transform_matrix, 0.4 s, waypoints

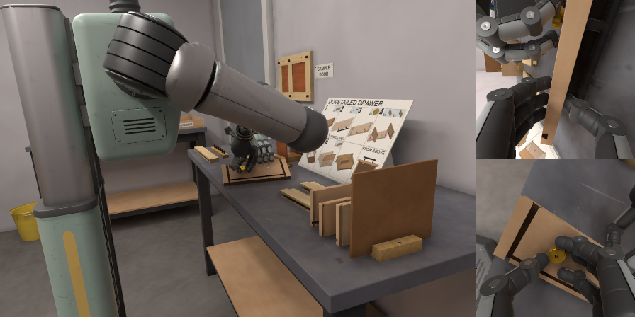R 381 261 858, 8 54 -84, 89 35 31, 28, tips 0 -18 142, 23 8 142, 0 28 146, -23 8 142. L 476 288 854, -8 -88 -47, 0 48 -88, 12, tips 0 16 144, 23 -12 145, 0 -14 146, -23 -17 146. Base. Camera 41 -772 1141, 29 93 -22, 95 -32 -7
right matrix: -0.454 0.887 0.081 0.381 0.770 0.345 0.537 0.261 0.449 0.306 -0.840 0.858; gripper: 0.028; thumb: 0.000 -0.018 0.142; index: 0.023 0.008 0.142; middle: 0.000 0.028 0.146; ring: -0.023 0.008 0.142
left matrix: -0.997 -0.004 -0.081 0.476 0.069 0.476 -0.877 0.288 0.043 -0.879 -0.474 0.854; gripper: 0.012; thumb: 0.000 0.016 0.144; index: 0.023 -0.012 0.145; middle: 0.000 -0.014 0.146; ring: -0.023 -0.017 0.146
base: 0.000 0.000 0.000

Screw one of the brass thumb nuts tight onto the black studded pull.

right matrix: -0.611 0.788 0.080 0.381 0.694 0.484 0.533 0.261 0.381 0.381 -0.842 0.859; gripper: 0.031; thumb: 0.000 -0.017 0.142; middle: 0.000 0.032 0.147; ring: -0.023 0.008 0.143
left matrix: -0.997 -0.013 -0.079 0.476 0.063 0.474 -0.878 0.287 0.049 -0.880 -0.472 0.855; gripper: 0.000; thumb: 0.000 -0.006 0.133; index: 0.023 -0.007 0.143; middle: 0.000 -0.003 0.141; ring: -0.023 0.001 0.138
